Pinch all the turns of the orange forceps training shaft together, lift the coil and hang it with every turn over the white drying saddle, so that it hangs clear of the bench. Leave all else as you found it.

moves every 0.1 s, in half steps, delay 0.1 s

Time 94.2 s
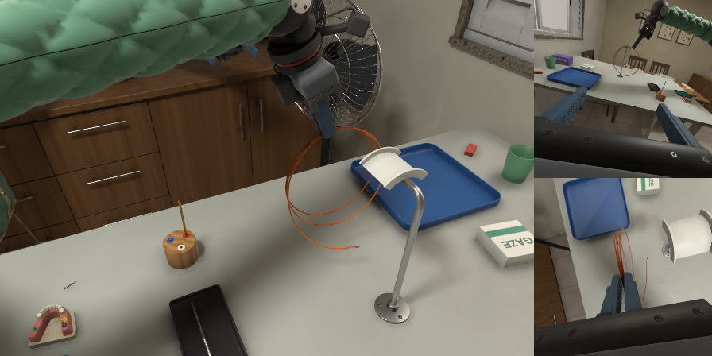C537 R523575380537592515535501406006e404527291 L478590500542507409409499458110e341581607

R518460482503498488500
R515470485504498491500
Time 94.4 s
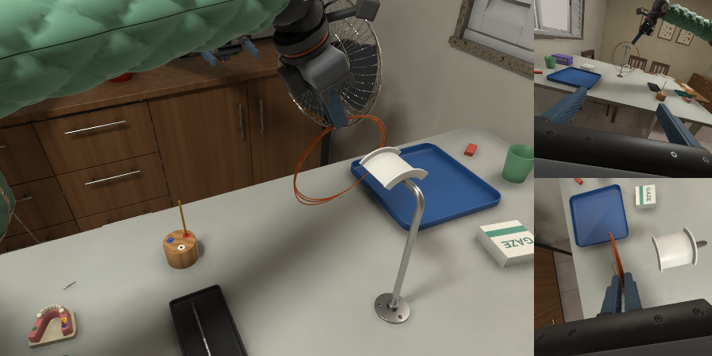C537 R527569377542589517537500407006e403527289 L478590500542507409409499458110e341581606

R509482489502498494500
R504490495
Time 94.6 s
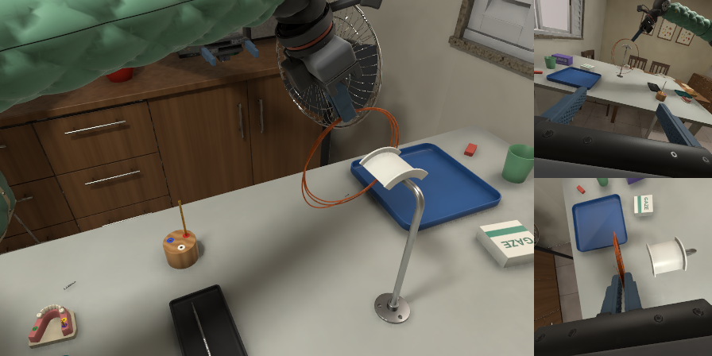C537 R528567376544588518538500407006e402527289 L478590500542507409409499458110e342581607

hold
hold
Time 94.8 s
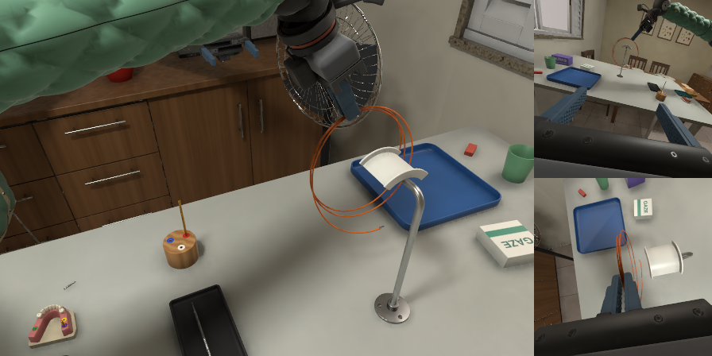C537 R529566375545587519538500408006e402527289 L478590500542507409409499458110e341581607

R496498498
hold
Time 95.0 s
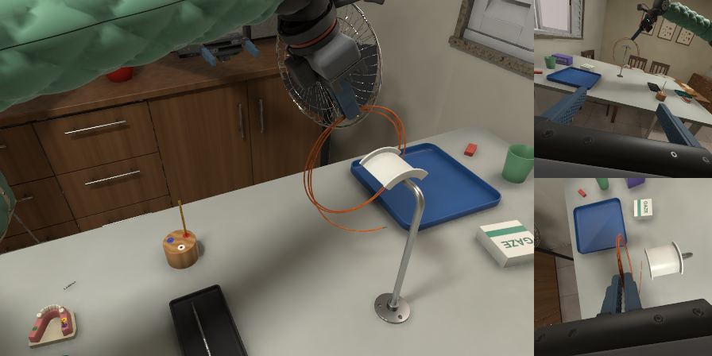C537 R529566376545587519538500407006e402527289 L478590500542507409409499458110e342581607

hold
hold
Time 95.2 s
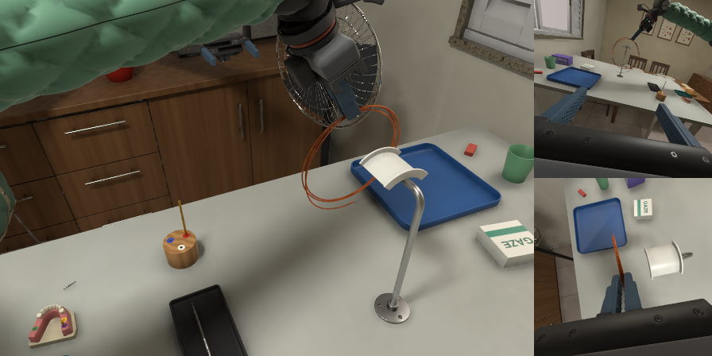C537 R529566375545587519538500407006e402527289 L478590500542507409409499458110e341581607

R496498500
hold
